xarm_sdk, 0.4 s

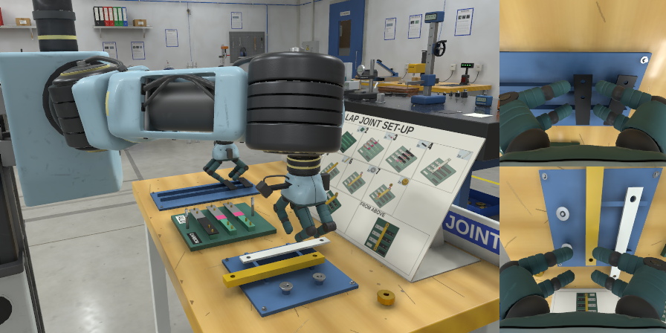R 406 -233 87, 0 0 -100, 9 100 0, 22, tips 19 -19 109, 19 19 109, -19 19 109, -19 -19 109. L 511 332 22, 0 0 -100, 100 -9 0, 28, tips 19 22 109, 19 -22 109, -19 -22 109, -19 22 109. Base. Camera 6 -778 425, 45 85 -28, 88 -48 -2
right.set_servo_cartesian([406.2, -232.8, 86.8, -179.9, 0.0, 174.9])
right.set_gripper_position(164)
right.move_thumb(18.6, -18.8, 109.3)
right.move_index(18.6, 19.0, 108.9)
right.move_middle(-18.6, 19.0, 108.9)
right.move_ring(-18.6, -19.0, 108.9)
left.set_servo_cartesian([510.9, 332.5, 21.6, -179.7, 0.0, 84.8])
left.set_gripper_position(215)
left.move_thumb(18.5, 22.3, 108.8)
left.move_index(18.6, -22.2, 108.8)
left.move_middle(-18.6, -22.0, 108.8)
left.move_ring(-18.6, 22.2, 108.5)
base.move(0.0, 0.0, 0.0)

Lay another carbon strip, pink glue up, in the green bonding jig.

right.set_servo_cartesian([406.3, -232.8, 86.8, -179.9, 0.0, 174.9])
right.set_gripper_position(166)
right.move_thumb(18.6, -19.0, 109.4)
right.move_index(18.6, 19.5, 109.3)
right.move_middle(-18.6, 19.5, 109.3)
right.move_ring(-18.6, -19.5, 109.3)
left.set_servo_cartesian([511.3, 331.6, 12.1, -179.9, -0.3, 84.8])
left.set_gripper_position(154)
left.move_thumb(18.5, 19.0, 107.8)
left.move_index(18.6, -17.3, 107.8)
left.move_middle(-18.6, -17.1, 107.8)
left.move_ring(-18.6, 17.3, 107.5)
base.move(-0.1, -0.1, 0.0)
